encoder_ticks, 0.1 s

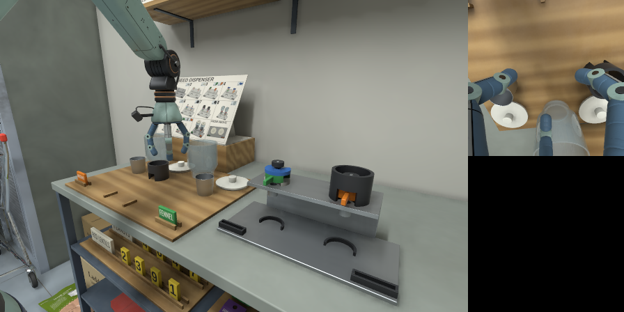R joints -14 24 96 -3 53 -34, 483 121 131, -1 -1 -100, 65 76 -1, 84, tips 0 -50 147, 43 25 147, -43 25 147. Torso joints 276. Base. Camera 15 -434 311, 80 54 -26, 56 -83 0
1885,2318,3140,2011,2655,1665,84,0,-50,147,43,25,147,-43,25,147,276,0,0,2048

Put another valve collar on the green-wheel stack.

1819,2365,3079,2007,2668,1687,84,0,-50,147,43,25,147,-43,25,146,276,0,0,2048
